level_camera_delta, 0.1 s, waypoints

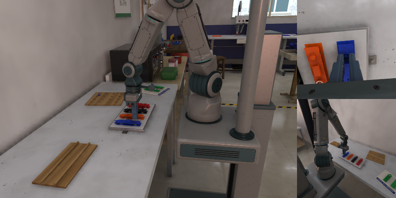R -76 441 935, 0 100 0, -21 0 -98, 9. Base. Camera 499, -1 36 93, 100 3 0

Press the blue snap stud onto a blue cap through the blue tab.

R500522500500501500491 B500500500
